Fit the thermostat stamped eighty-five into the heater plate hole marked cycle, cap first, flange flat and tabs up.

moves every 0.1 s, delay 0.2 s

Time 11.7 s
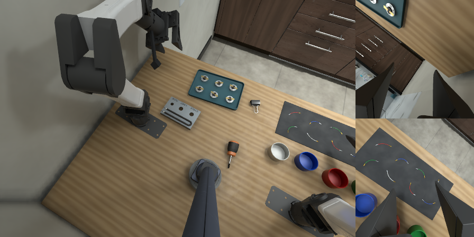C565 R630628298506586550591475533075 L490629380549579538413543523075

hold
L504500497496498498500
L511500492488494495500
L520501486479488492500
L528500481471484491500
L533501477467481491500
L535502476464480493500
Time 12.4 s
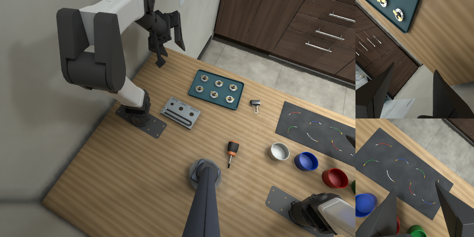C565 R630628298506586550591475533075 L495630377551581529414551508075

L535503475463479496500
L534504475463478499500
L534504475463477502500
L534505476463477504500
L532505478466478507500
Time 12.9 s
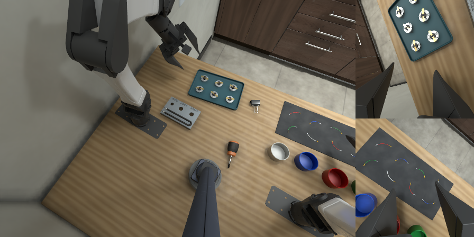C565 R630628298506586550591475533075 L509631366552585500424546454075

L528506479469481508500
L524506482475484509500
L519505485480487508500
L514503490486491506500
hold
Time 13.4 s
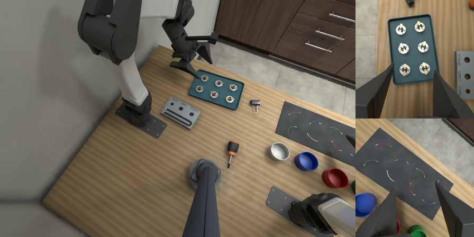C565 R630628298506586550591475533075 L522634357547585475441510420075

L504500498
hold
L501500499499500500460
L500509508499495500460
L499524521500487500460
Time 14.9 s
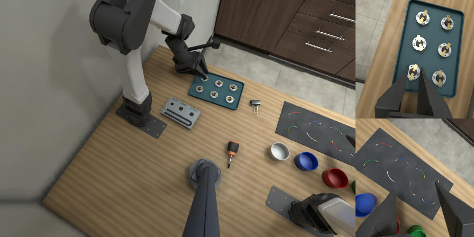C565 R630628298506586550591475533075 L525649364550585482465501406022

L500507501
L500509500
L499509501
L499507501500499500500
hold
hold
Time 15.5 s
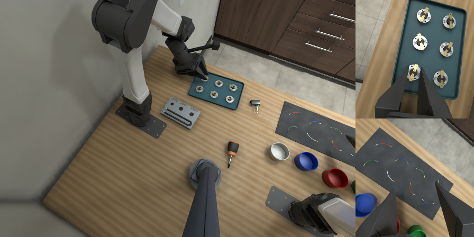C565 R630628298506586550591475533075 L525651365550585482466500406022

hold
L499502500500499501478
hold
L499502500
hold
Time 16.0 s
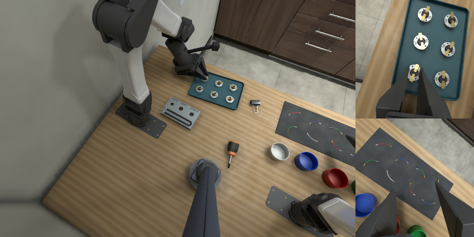C565 R630628298506586550591475533075 L525652365550585483466501406014

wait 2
L497490497500504501500
L495478491501508502500
L491468478503513504500
L486466466504516504500
L481473453504519505500
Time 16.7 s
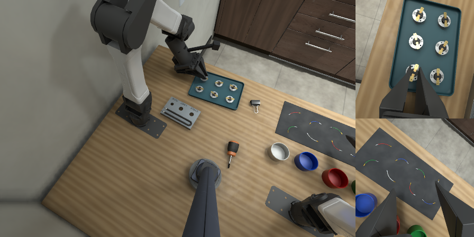C565 R630628298506586550591475533075 L524648362547586480461500408014

L479482446504520505500
L478493443504520505500
L478500441503519505500
L479507445503518505500
L481512452503517504500
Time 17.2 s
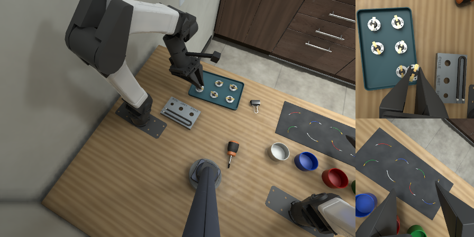C565 R630628298506586550591475533075 L516639342535590473437501422014

L483516461503514504500
L485518469502512503500
L490516480501508502500
L495513490
L498508496
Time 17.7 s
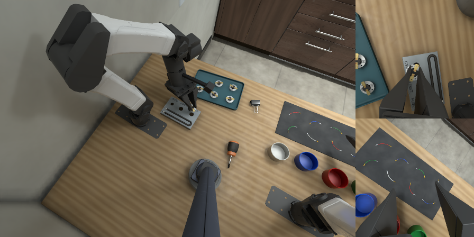C565 R630628298506586550591475533075 L509645324523592470422499437014

hold
hold
hold
L500506500501500500500
L500509501
L500510501
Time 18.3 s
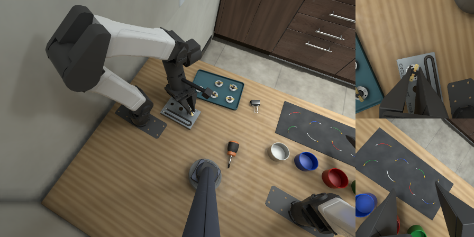C565 R630628298506586550591475533075 L509647322523593470421499439014

L500508500
L502506498
L502505496500500500500
L501505497497500498500
L499505499493500495500
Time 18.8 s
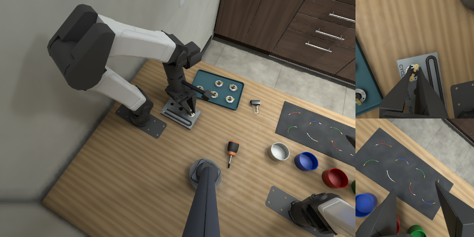C565 R630628298506586550591475533075 L509650322523593470421500439014

L497505500490500494500
L497505501490500493500
L497506501493500495500
L497506502
hold
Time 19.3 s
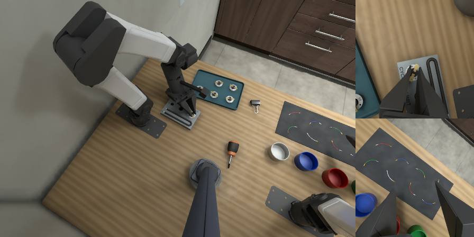C565 R630628298506586550591475533075 L509651322531587461421501439014

hold
L498504501501500502510
L499502501501500502513
hold
L499501503502500501507
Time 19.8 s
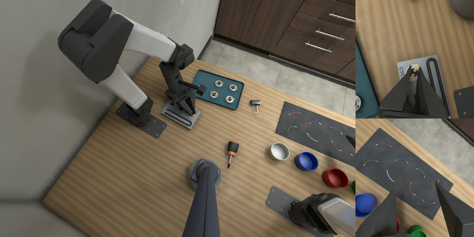C565 R630628298506586550591475533075 L509651321533584458421500439023

L499496503
L498487504502501501511
L495474508
L492462512
L491458514
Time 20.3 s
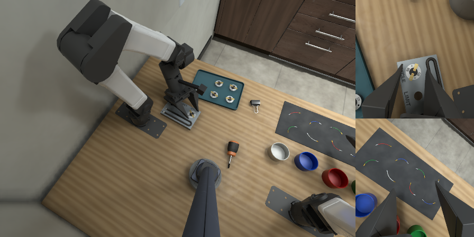C565 R630628298506586550591475533075 L509649322532585458421500439045

L491460513
L492469511
L494478508
L496487505
L498494503
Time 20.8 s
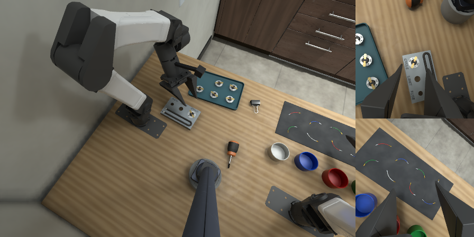C565 R630628298506586550591475533075 L506634327532585459421500439045

hold
hold
hold
hold
hold
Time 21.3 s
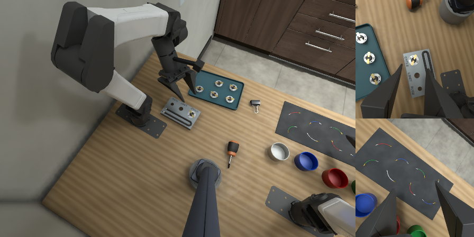C565 R630628298506586550591475533075 L505631328532585458421500439045

hold
hold
hold
hold
hold
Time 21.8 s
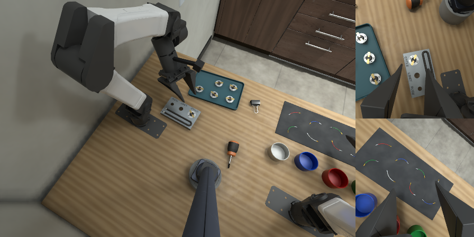C565 R630628298506586550591475533075 L505631328532585458421500439045

done
